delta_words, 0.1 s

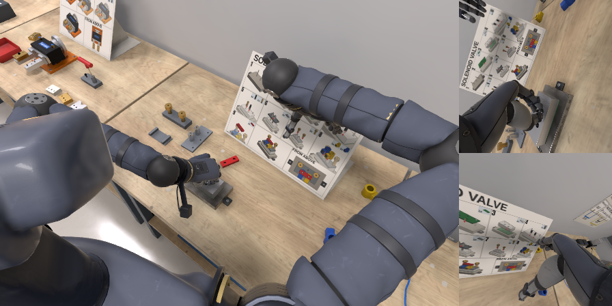R 184 547 491, 0 100 0, 96 0 28, 96, tips 15 -12 123, 21 106 124, 4 106 125, -13 107 122, -28 104 102. L -89 730 456, -13 94 32, -92 0 -38, 5, tips 15 -35 124, 24 -54 125, 7 -54 125, -10 -40 63, -21 -39 57. Base. Camera 799, -2 79 61, 100 3 0

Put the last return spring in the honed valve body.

R right 0 L down 2 near 3 tipleft 1 close 2t500498499i499500500m500500499r500500500l500500500 B500500500
